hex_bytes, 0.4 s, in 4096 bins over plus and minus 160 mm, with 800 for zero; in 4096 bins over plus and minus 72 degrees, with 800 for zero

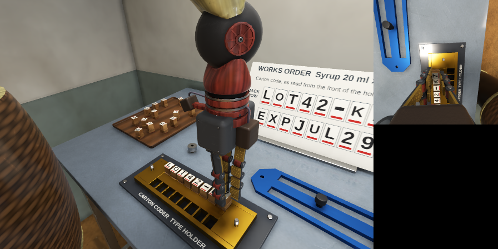R 46 310 279, -1 100 0, -68 -1 -74, 19. Base. Camera 370, -4 49 87, 100 9 0

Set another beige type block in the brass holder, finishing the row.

7FE7FD86F800800800EA1800800800
